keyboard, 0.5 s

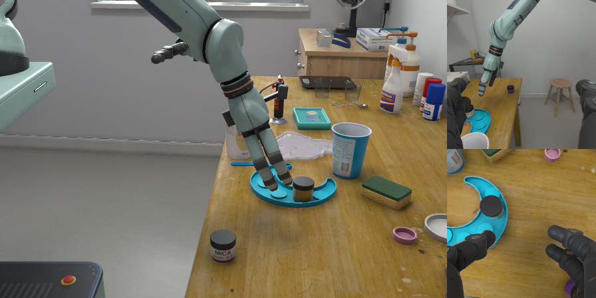R 107 410 827, 42 91 -1, -1 0 -100, 75, tips 0 -50 177, 15 48 178, -15 48 178. L -80 262 1165, -1 7 -100, -100 1 1, 152, tips 0 92 177, 15 -91 178, -15 -91 178. Camera 527, 0 41 91, 100 0 0

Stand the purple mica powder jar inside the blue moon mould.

R> a83 r6 s85 e6 j1
